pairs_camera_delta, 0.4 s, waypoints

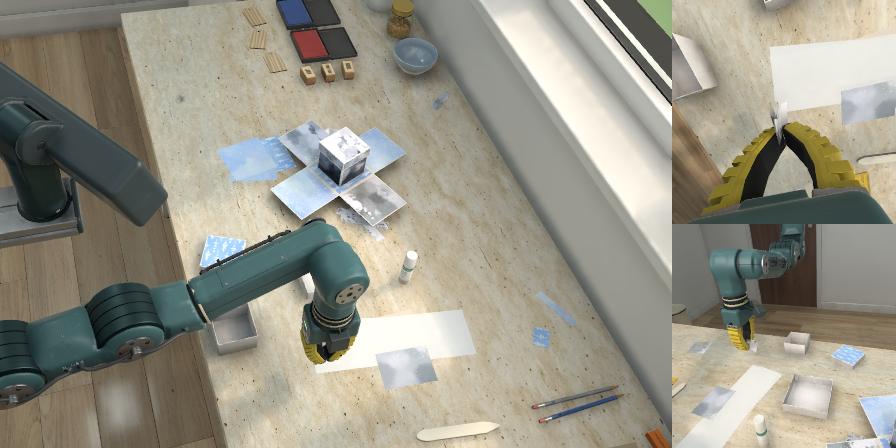R -19 216 1225, -10 62 78, 95 -16 25, 1. Camera 1168, 11 -61 -78

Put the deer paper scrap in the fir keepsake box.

position x=-100 y=-37 z=+4 rotation rx=-0.1 ry=-0.3 rz=+0.3 grip=+3
